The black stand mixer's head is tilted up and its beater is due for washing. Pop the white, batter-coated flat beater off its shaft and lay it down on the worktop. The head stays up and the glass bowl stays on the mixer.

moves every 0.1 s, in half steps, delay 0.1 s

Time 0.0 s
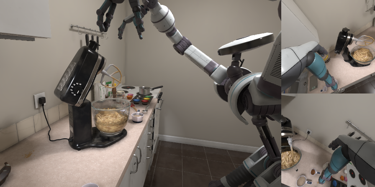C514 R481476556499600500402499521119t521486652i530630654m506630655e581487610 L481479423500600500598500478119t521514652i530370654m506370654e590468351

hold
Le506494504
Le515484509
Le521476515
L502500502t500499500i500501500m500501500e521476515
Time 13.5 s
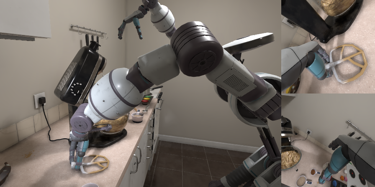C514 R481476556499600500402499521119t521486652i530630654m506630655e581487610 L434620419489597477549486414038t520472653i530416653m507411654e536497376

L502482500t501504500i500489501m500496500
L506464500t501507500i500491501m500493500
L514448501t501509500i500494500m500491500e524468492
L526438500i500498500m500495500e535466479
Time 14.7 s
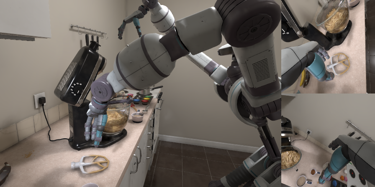C514 R482476556499600500402499521119t521486652i530630654m506630655e581487610 L455589416488597477549486414060t521482653i530401654m506402654e561476364

L514490499
hold
hold
L500500498
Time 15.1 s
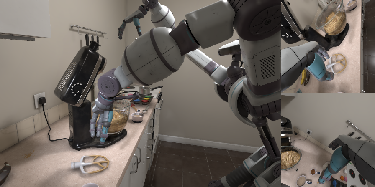C514 R482476556499600500402499521119t521486652i530630654m506630655e581487610 L460585416489597477549486414060t521482653i530401654m506402654e565473363

hold
hold
hold
hold
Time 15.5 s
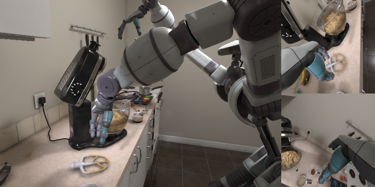C514 R482476556499600500402499521119t521486652i530630654m506630655e581487610 L460585416489597477549485414060t521482653i530401654m506402654e566473363

hold
hold
hold
hold
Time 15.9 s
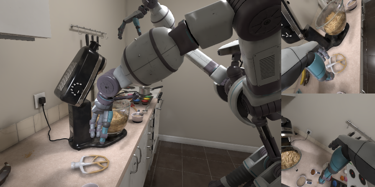C514 R481476556499600500402499521119t521486652i530630654m506630655e581487610 L459586416489597477549485414060t521482653i530401654m506402654e565473363

hold
hold
hold
hold
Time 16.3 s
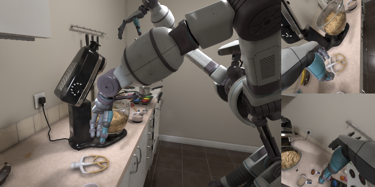C514 R481476556499600500402499521119t521486652i530630654m506630655e581487610 L460585416489597477549485414060t521482653i530401654m506402654e565473363

done
